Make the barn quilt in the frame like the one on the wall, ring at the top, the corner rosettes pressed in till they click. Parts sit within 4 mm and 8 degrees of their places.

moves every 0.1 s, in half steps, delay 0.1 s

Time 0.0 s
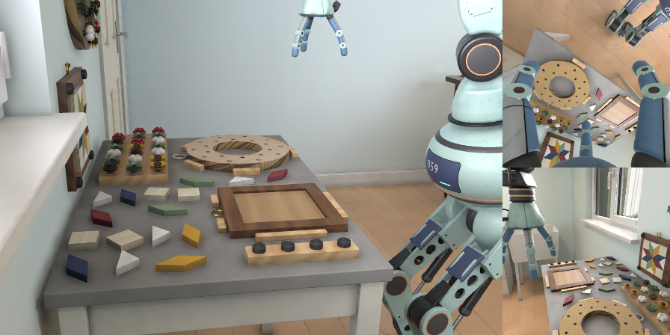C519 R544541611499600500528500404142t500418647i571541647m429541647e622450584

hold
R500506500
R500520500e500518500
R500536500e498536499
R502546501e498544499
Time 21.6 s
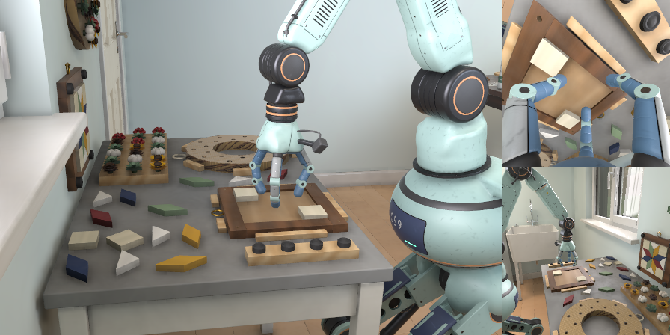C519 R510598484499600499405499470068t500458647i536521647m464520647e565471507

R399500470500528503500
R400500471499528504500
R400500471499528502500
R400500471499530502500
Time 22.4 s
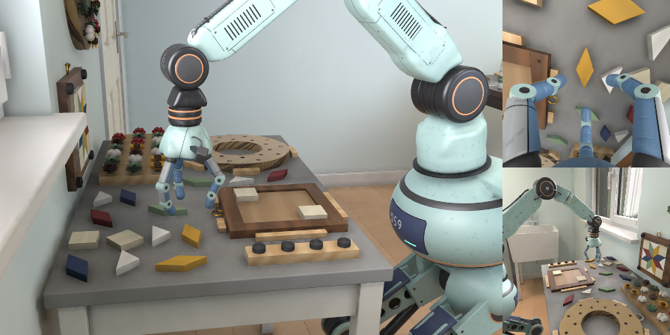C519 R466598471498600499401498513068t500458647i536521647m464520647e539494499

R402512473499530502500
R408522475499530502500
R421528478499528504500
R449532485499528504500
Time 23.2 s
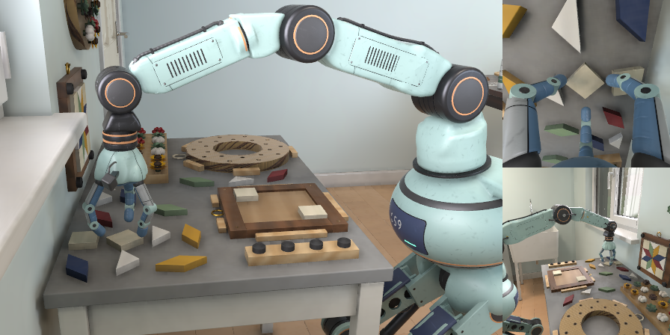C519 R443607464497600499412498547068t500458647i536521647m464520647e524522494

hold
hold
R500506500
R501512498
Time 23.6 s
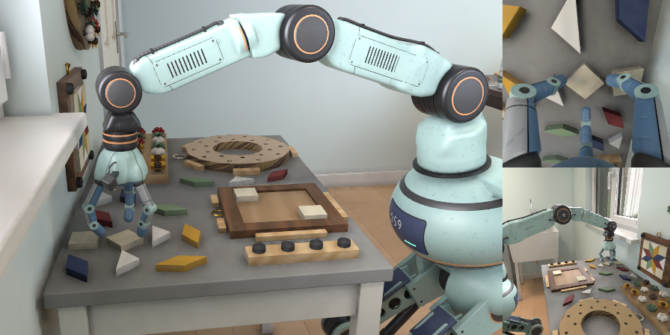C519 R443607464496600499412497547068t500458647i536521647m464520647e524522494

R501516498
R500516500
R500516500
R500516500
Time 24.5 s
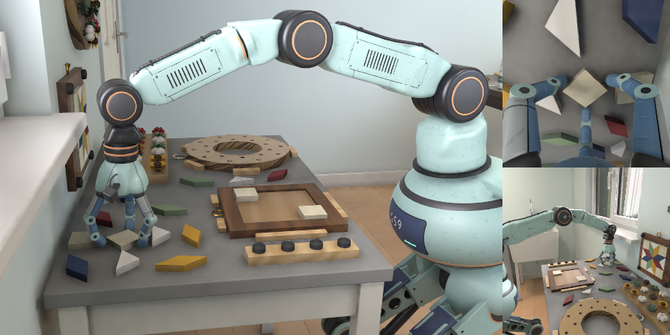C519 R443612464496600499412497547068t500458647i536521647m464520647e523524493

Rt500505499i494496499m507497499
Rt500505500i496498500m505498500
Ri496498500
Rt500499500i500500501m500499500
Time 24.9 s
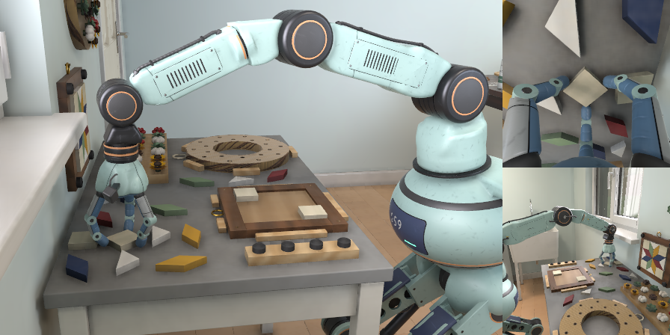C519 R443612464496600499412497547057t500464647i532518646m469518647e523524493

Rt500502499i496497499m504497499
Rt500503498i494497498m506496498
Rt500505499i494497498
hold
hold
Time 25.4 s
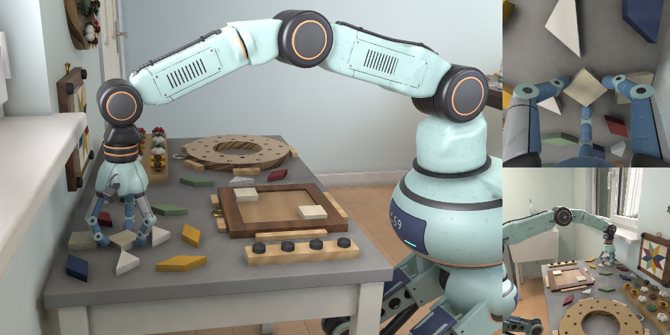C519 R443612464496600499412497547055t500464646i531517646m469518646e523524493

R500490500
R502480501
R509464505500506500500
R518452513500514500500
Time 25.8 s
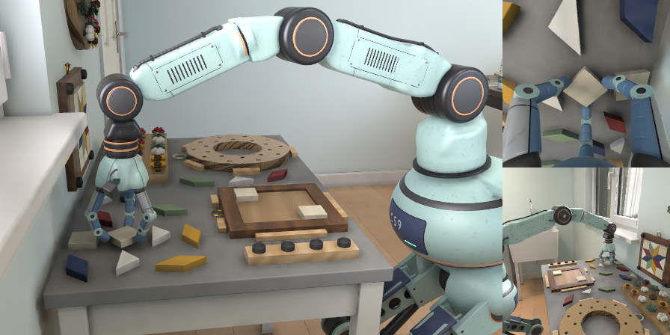C519 R444608464496600499412497548055t500464646i531517646m469518646e524521494

R540446527500516500500
R564454543500516500500
R579466553500516500500
R584480555501516498500
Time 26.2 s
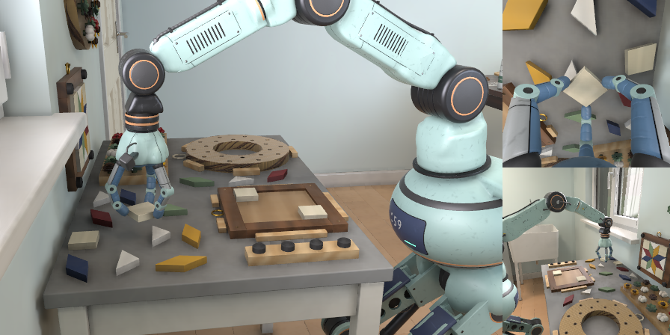C519 R456598473495600499419497559055t500464646i531517646m469518646e534500499

R586492557501516498500
R585498558501516498500
R589500559500516497500
R589500559500516497500
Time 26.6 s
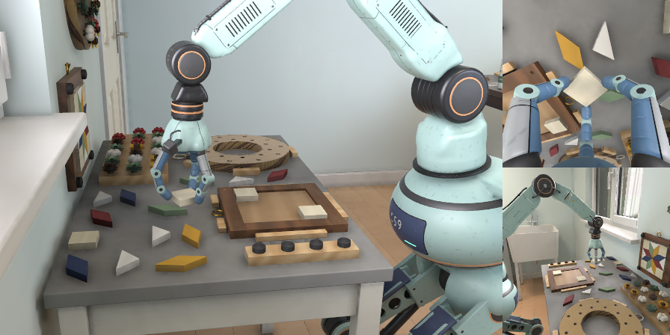C519 R472597484495600500426497567055t500464646i531517646m469518646e543488504

R587500558501516498500
R586500557501516498500
R586500557501516498500
R586500557501516498500
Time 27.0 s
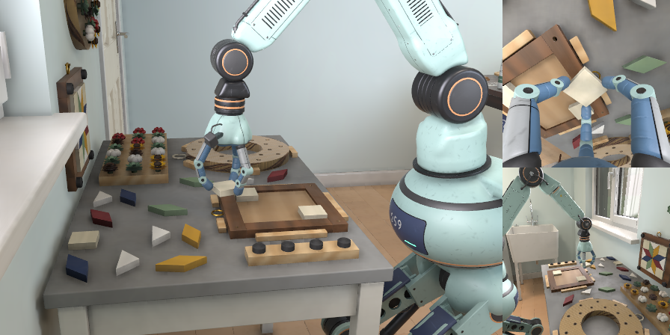C519 R494597498495600500436497577055t500464646i531517646m469518646e558474511

R583500557501516498500
R586500559501516498500
R586502557500516497500
R583506554498516499500
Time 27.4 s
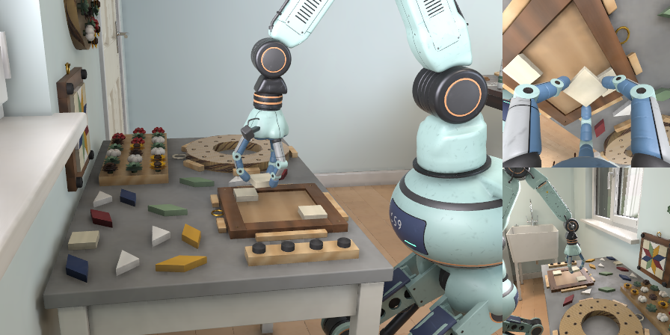C519 R510597510496600501444497583055t500464646i531517646m469518646e567469515

R579514553500516500500
R570520548501516498500
R549524532501516498500
R527526518501514498500
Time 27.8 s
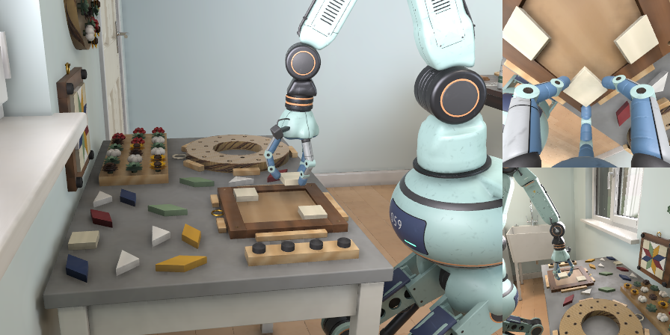C519 R527602521496600501456498590055t500464646i531517646m469518646e576465518

R512518508501508498500
R503506503
hold
hold
R498504499
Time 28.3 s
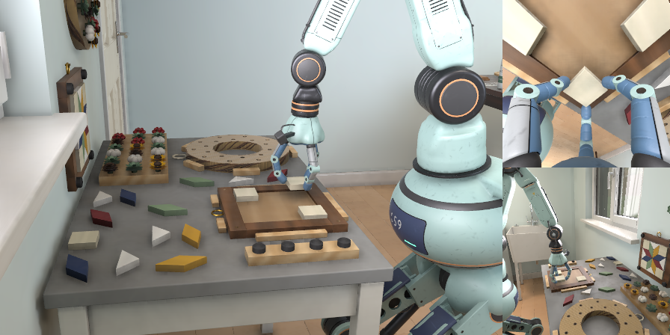C519 R529604522496600501460497591055t500464646i531517646m469518646e574466518

R498510499
R497512500
R497512500499498502500
R498512499
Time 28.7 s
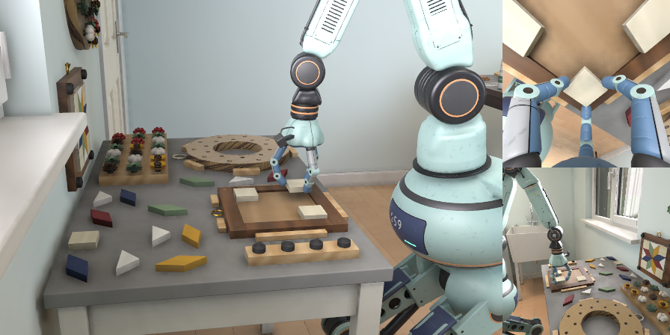C519 R528606522496600501459497591055t500464646i531517646m469518646e571467518

R500512500
R502508501
R502504504
R503500503
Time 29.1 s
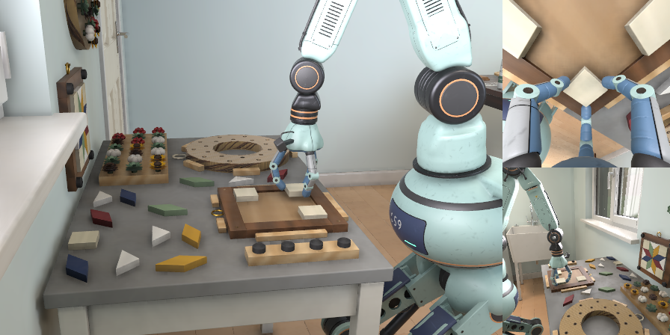C519 R528608522496600501459498591055t500464646i531517646m469518646e569467518

R502500501t500503499i496498499m505497499
Rt500501500i499499500m501499500
Rt500499500i501501500m499501500
Rt500497500i502502500m497502500
hold
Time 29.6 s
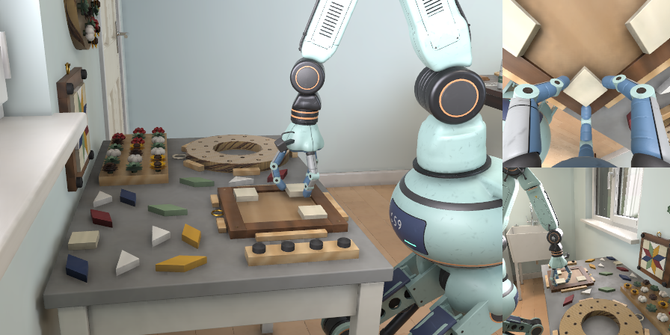C519 R529608522496600501459498591057t500463647i531518646m469518646e570467518

hold
Ri501500500
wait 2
R500492500
R500480500t500501500
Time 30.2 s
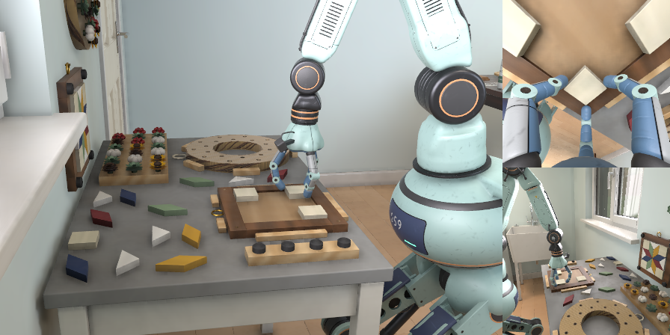C519 R529608522496600501459498591061t500460646i533519646m467519646e570467518

R500470500i501501500
R500464500498500496500t500500501
R500464500498500493500t500499500
R500470500500500494500
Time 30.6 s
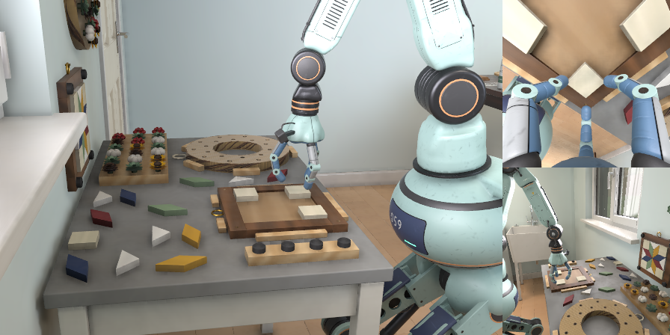C519 R529601522498600500459499591062t500461647i534519646m466519646e577464518

R500482500
hold
hold
hold
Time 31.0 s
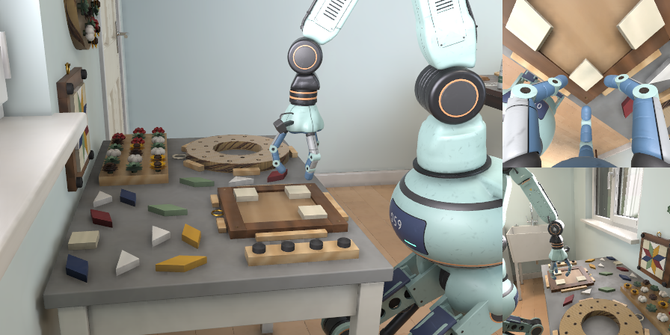C519 R529598522499600500459500591063t500460646i534520646m466519646e579464518

Rt500498501i502501501m498501501
Rt500488503i511506503m489506503
Rt500477503i523514503m476514503
Rt500466501i528516501m468519500
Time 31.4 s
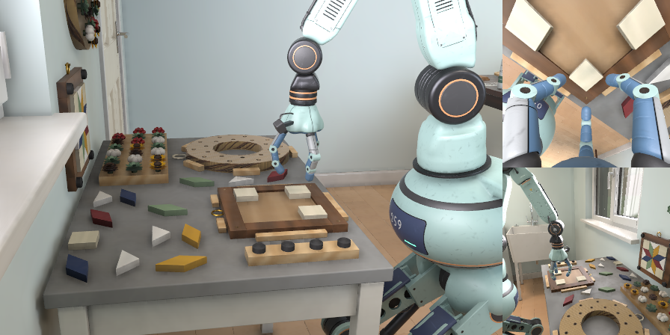C519 R529598522499600500459500591075t500454649i539523648m461522648e579464518

Rt500471498i528516497m473516497
Rm483510496
Rt500489497
hold
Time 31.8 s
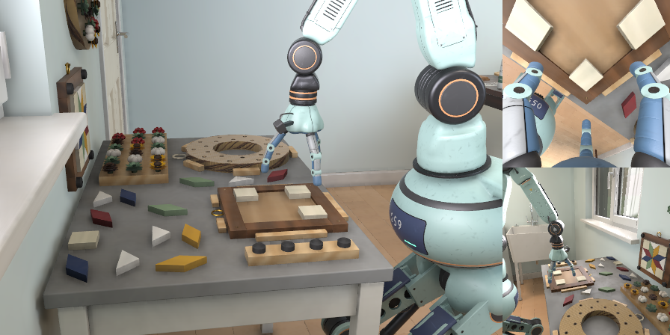C519 R529598522499600500459500591142t500420647i570540647m430540647e579464518

hold
Rt500500499m499500500
R499500502t500514500i489494500m511493500
R498500506498496499500
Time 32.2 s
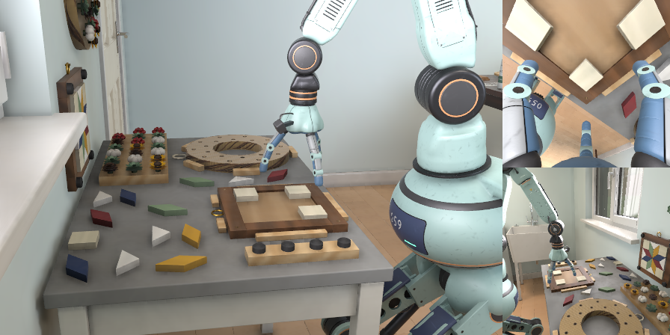C519 R529598522499600500459500591142t500420646i569540647m431540647e579464518

R498500509498492499500t500512500i490494500m510494500
R496500510500492500500t500507500i491495500m510495500
R495500514502494501500t500506500i490494500m510494500
R495500517500494500500t500505500i490494500m510494500
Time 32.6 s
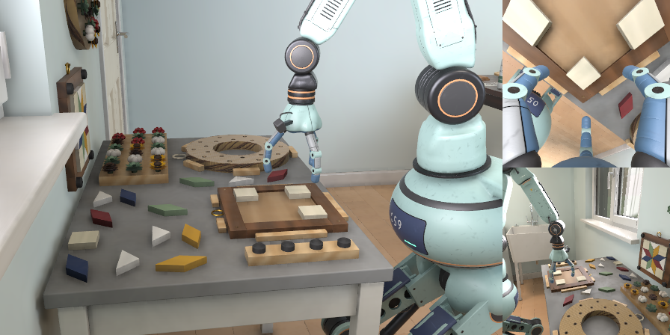C519 R528598525500600500454500589113t500434647i555532647m445532647e578464519

R494500519500492500500t500506500i490494500m510494500
R493500520500492500500t500507500i490494500m510494500
R492500525500492500500t500508500i490494500m510494500
R492500527500492500500t500508500i490494498m510494497
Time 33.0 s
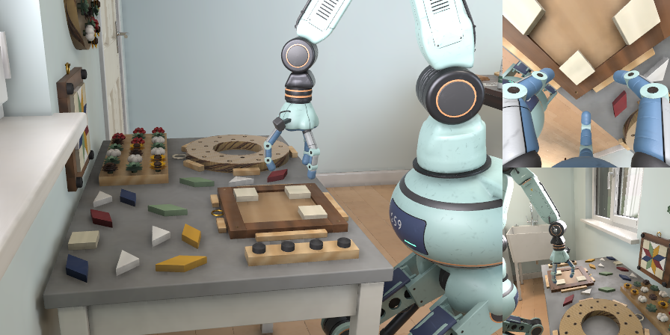C519 R527598530500600499449500586089t500442647i544525647m457525647e577465520

R492500527500492500500t500509500i490494493m510494492
R491500529501494498500t500509500i490494489m510494489
R489500530503494500500t500509500i490495488m507496491
R489500530502492501500t500512494i496498494m504498494
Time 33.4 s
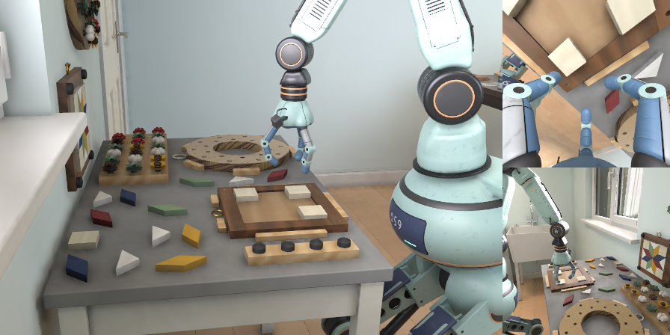C519 R524598536500600500444500583063t500452647i531517637m469517637e574465521

R493506526500492500500t500512490i497498496m503499496
R495516517500492500500t500512488i499499498m502499497
R494520513500492500500t500508494i497498497m503499498
R494516516500492500500t500503502i495498498m505497498
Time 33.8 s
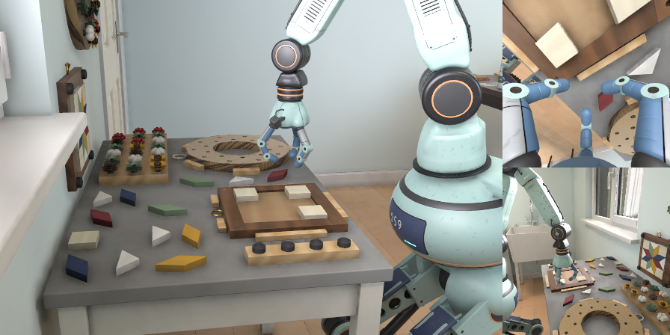C519 R523600540500600500440500580049t500466636i528516633m472516633e572466523

R493510523500492500500t500499502i500501500m500500499
R492506527500494500500t500500497i501501501m499500500
R489504530502494501500t500500496
R489504530502492501500t500501497
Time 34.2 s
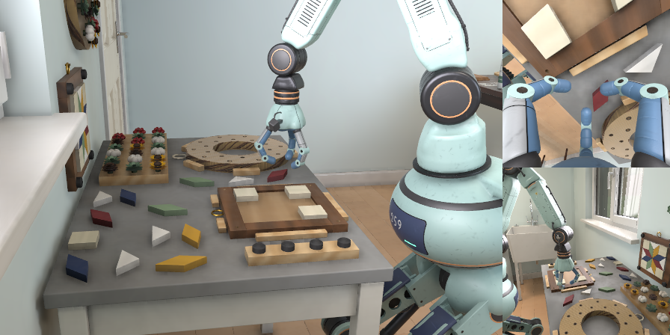C519 R521602546500600500435500576047t500468635i527516633m473515632e567469526

R492506530500492500500t500500499i501500500
R492508530500492500500t500501498
R489508528500492500500
R492510525500494500500
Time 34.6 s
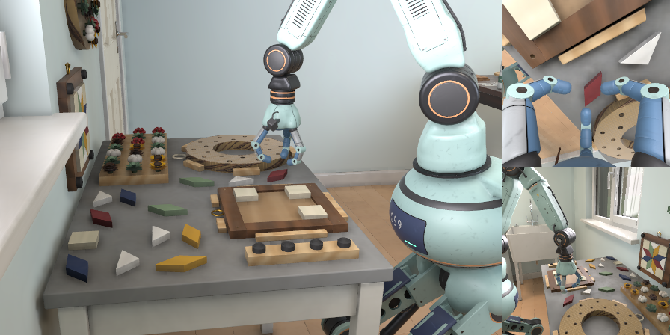C519 R519604553500600500430500571047t500468633i527516633m473515632e564470529

R496514520500494500500
R495516517500492500500
R494516513502492501500
R496516510502492501500
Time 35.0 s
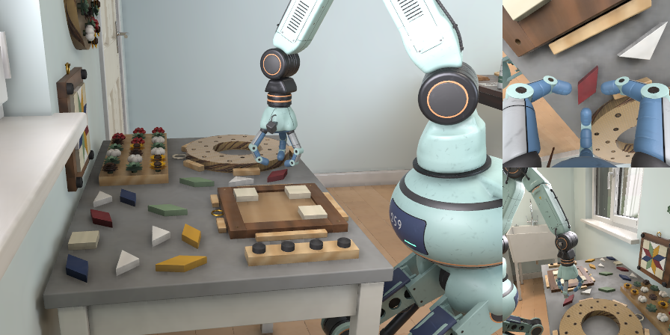C519 R518607557500600500426500568047t500468632i527516633m473515632e560473531

R498514506500492500500
R499512504500492500500
R500512503500492500500
R500512500500494500500
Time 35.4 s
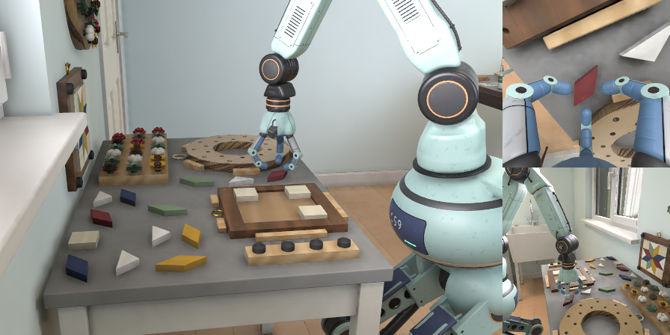C519 R517610558500600500423500563047t500468632i527516633m473515632e558474533

R500506500500496500500
R500502500
R500500500500498500500
hold
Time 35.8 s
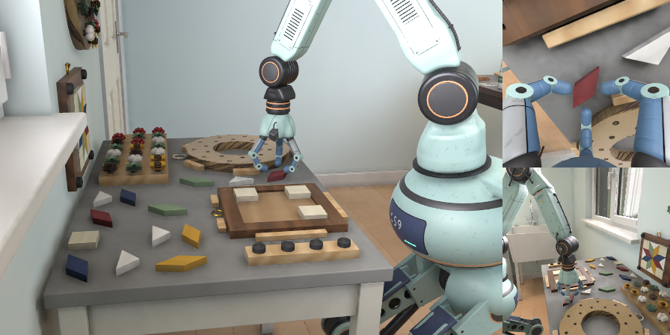C519 R517611558500600500421500561047t500468632i527516633m473515632e557475533

hold
R500506503
R500514503
R500516503
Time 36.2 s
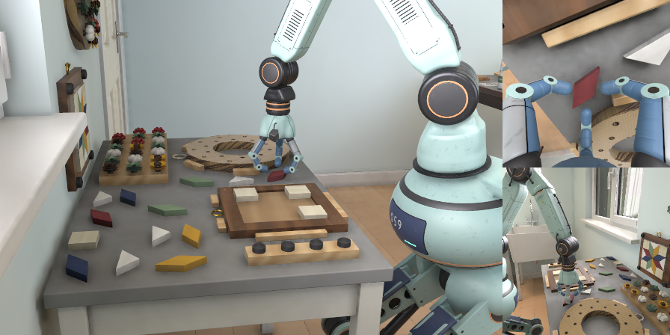C519 R518612558500600500421500561047t500468632i527516633m473515632e556476534

R500514500
R500508500
hold
hold
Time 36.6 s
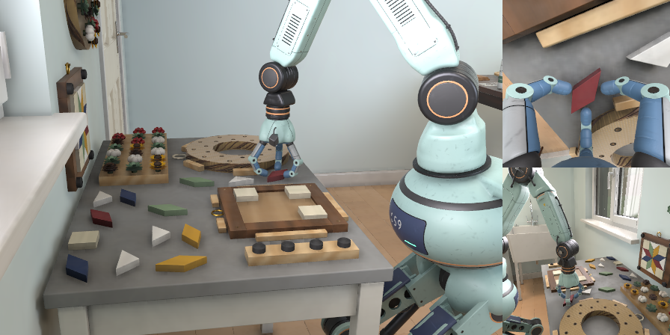C519 R517614558500600500421500561047t500468632i527516633m473515632e554477534

Rt500504500i496497500m504498500
hold
Ri496498500
Rt500506500i495498500m504498500
Rt500501500i499500500m501500500
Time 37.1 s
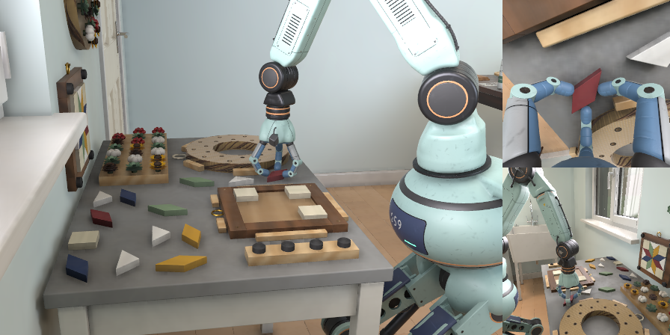C519 R518614558500600500421500561039t500472632i524513633m476514632e554477534

Rt500502499i497498498m503498499
Rt500502499m503497498
Rt500503499i496497498m504497498
Ri497498499
Rm503497498
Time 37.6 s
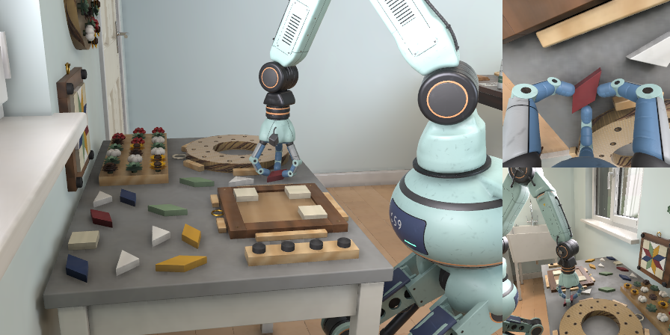C519 R517614558500600500421500561036t500473632i522513632m478514632e555477534

Ri498497499
R500500500i499497499
R500492500
R500482500500498500500
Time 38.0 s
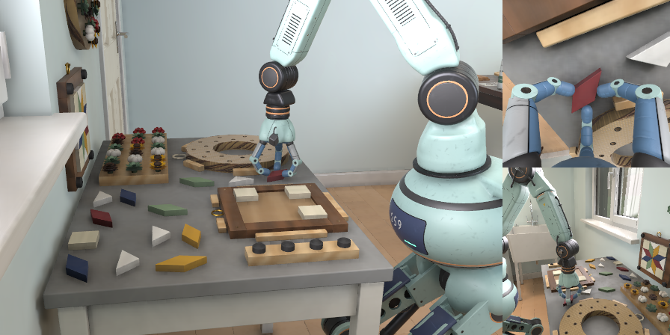C519 R517614558500600500421500561036t500473633i521514632m478514632e555476534

R500466494500492500500
R499452483500486500500
R501446456500482500500
R501452429500480500500t500504498m501497499
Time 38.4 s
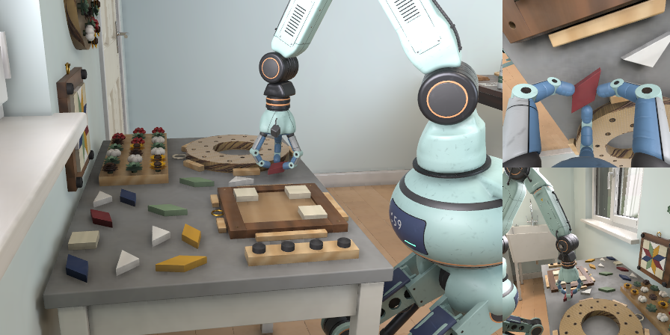C519 R517605555500600500416500555036t500473633i521513632m479514632e563471529

R501468413500480500500
R499484406500482500500
R499496404498482499500
R499504401498480499500
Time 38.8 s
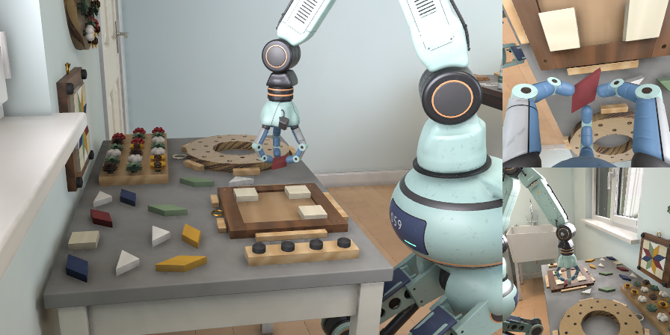C519 R518599539500600501410499544036t500473633i521513632m479514632e568468523

R500512409500480500500
R501518423499482502500
R502526446497482500500
R499528470498482499500i500497500m500496500
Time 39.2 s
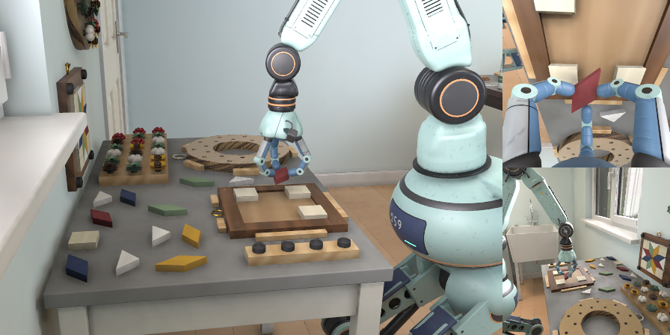C519 R518602518500600501404499528036t500473633i521513632m479514632e567469517

R499518486
hold
hold
R499500502499498502500
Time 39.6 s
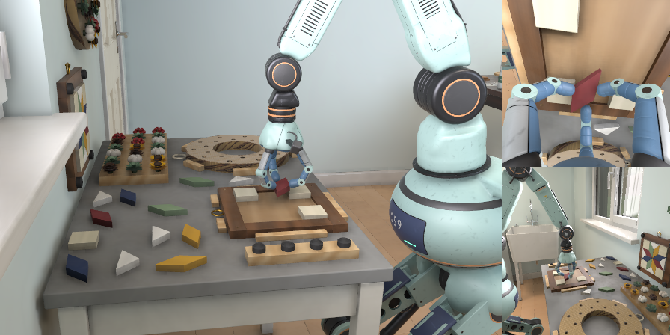C519 R518605515500600501402500522037t500473633i522513633m477513633e565470516

hold
hold
R498506499498498499500
R497510497497494497500
